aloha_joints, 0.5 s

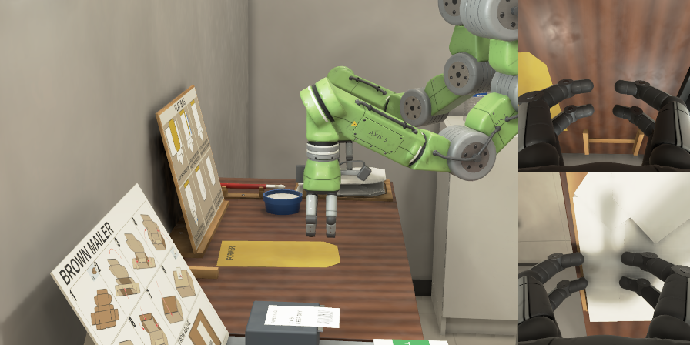R joints 46 -6 49 58 45 -129 -91, 369 -511 41, -4 -1 -100, -1 100 -1, 43, tips 19 -31 131, 18 28 131, -18 28 131, -18 -30 131. L joints 20 -24 58 83 109 161 -1, 404 317 115, 0 0 -100, -1 100 0, 24, tips 18 20 131, 18 -20 131, -18 -20 131, -18 20 131. Torso joints 745. Base. Camera 359 1881 617, 10 -97 -24, -99 -10 0
[0.356, -0.418, 1.013, 1.451, 1.897, 2.805, -0.023, 0.19, 0.018, 0.020, 0.131, 0.018, -0.020, 0.131, -0.018, -0.020, 0.131, -0.018, 0.020, 0.131, 0.807, -0.101, 0.860, 1.015, 0.777, -2.255, -1.580, 0.34, 0.019, -0.031, 0.131, 0.018, 0.028, 0.131, -0.018, 0.028, 0.131, -0.018, -0.030, 0.131, 0.745, 0.000, 0.000, 0.000]

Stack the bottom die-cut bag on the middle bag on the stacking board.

[0.355, -0.418, 1.013, 1.451, 1.896, 2.805, -0.023, 0.19, 0.018, 0.020, 0.131, 0.018, -0.021, 0.131, -0.018, -0.020, 0.131, -0.018, 0.020, 0.131, 0.807, -0.071, 0.816, 0.996, 0.739, -2.213, -1.607, 0.22, 0.019, -0.027, 0.130, 0.018, 0.023, 0.129, -0.018, 0.024, 0.129, -0.018, -0.024, 0.129, 0.745, 0.000, 0.000, 0.000]
